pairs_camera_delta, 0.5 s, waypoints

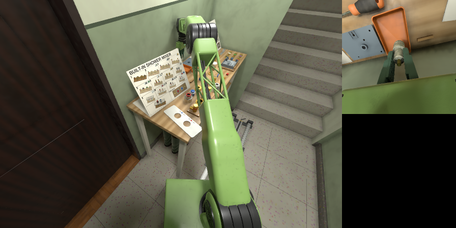R 89 -487 1120, 0 66 75, -57 62 -54, 21. Camera 641, 0 -66 -76

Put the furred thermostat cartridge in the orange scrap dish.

position x=-3 y=+13 z=+21 rotation rx=+0.2 ry=+0.0 rz=+0.1 grip=-21
